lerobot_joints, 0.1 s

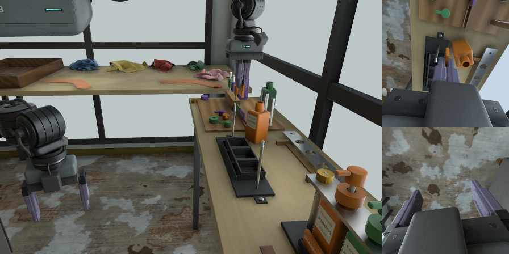R joints 7 -5 -37 90 0 -99 38, 391 24 751, 0 0 -100, 0 -100 0, 94. L joints 116 2 111 118 59 13 -47, 300 541 980, 0 0 -100, 30 95 0, 5. Torso joints 421. Base. Camera 938 128 1163, -85 34 -40, 37 93 1
{"right_j1.pos": 6.8, "right_j2.pos": -5.2, "right_j3.pos": -37.2, "right_j4.pos": 90.5, "right_j5.pos": -0.2, "right_j6.pos": -99.1, "right_j7.pos": 37.8, "right_grip.pos": 100, "left_j1.pos": 115.8, "left_j2.pos": 2.5, "left_j3.pos": 110.9, "left_j4.pos": 118.3, "left_j5.pos": 58.8, "left_j6.pos": 12.8, "left_j7.pos": -46.8, "left_grip.pos": 5, "t1.pos": 421.0, "forward.pos": 0.0, "left.pos": 0.0, "turn_left.pos": 0.0}

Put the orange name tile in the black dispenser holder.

{"right_j1.pos": 6.8, "right_j2.pos": -5.2, "right_j3.pos": -37.2, "right_j4.pos": 90.6, "right_j5.pos": -0.2, "right_j6.pos": -99.1, "right_j7.pos": 37.7, "right_grip.pos": 100, "left_j1.pos": 116.8, "left_j2.pos": -4.4, "left_j3.pos": 113.8, "left_j4.pos": 119.0, "left_j5.pos": 58.8, "left_j6.pos": 13.6, "left_j7.pos": -39.9, "left_grip.pos": 0, "t1.pos": 420.9, "forward.pos": 0.0, "left.pos": 0.0, "turn_left.pos": 0.0}
